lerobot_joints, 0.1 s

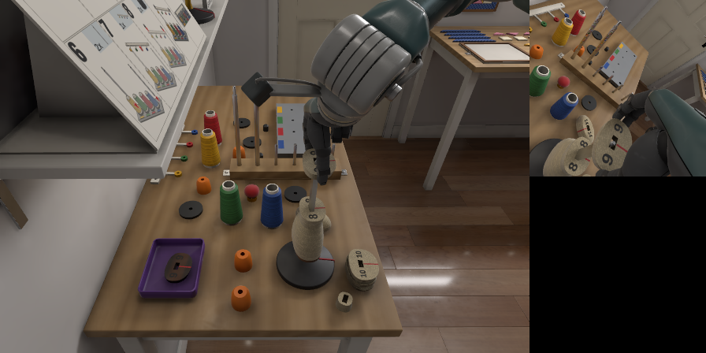R joints 116 56 -120 118 -106 106 -47, 464 -297 272, -5 -3 -100, 20 -98 2, 63, tips 15 8 125, 23 86 125, 6 86 125, -10 42 59, -22 40 53. Torso joints 735. Base. Camera 475 139 591, 13 -76 -63, -99 -16 -1
{"j1.pos": 116.4, "j2.pos": 56.2, "j3.pos": -120.0, "j4.pos": 117.5, "j5.pos": -105.7, "j6.pos": 105.9, "j7.pos": -46.8, "grip.pos": 65, "thumb_x.pos": 14.9, "thumb_y.pos": 8.5, "thumb_z.pos": 124.8, "index_x.pos": 23.5, "index_y.pos": 86.5, "index_z.pos": 125.3, "middle_x.pos": 6.0, "middle_y.pos": 86.0, "middle_z.pos": 125.2, "ring_x.pos": -9.9, "ring_y.pos": 41.8, "ring_z.pos": 58.5, "little_x.pos": -21.6, "little_y.pos": 40.4, "little_z.pos": 53.0, "t1.pos": 735.2, "forward.pos": 0.0, "left.pos": 0.0, "turn_left.pos": 0.0}

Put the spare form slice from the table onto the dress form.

{"j1.pos": 116.0, "j2.pos": 56.3, "j3.pos": -120.2, "j4.pos": 117.8, "j5.pos": -106.0, "j6.pos": 105.7, "j7.pos": -46.4, "grip.pos": 50, "thumb_x.pos": 15.3, "thumb_y.pos": 14.5, "thumb_z.pos": 124.8, "index_x.pos": 23.1, "index_y.pos": 82.7, "index_z.pos": 125.3, "middle_x.pos": 6.1, "middle_y.pos": 84.0, "middle_z.pos": 124.6, "ring_x.pos": -10.0, "ring_y.pos": 41.2, "ring_z.pos": 59.1, "little_x.pos": -21.1, "little_y.pos": 40.4, "little_z.pos": 53.8, "t1.pos": 735.2, "forward.pos": -0.1, "left.pos": -0.1, "turn_left.pos": 0.0}
